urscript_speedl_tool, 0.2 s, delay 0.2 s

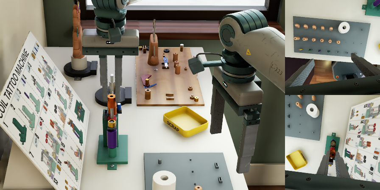R -69 590 1011, -1 100 0, -100 -1 -2, 19. L 188 590 803, 0 100 0, -26 0 97, 128. Base. Camera 767, 1 50 86, 100 -1 0

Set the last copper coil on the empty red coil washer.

speedl(in_tool([0.001, 0.002, 0.016, 0.00, 0.00, 0.00]), a=5) # right
rq_move(255) # right
speedl(in_tool([0.000, 0.000, 0.000, 0.00, 0.00, 0.00]), a=5) # left
rq_move(0) # left
set_base([0.000, 0.000, 0.00])
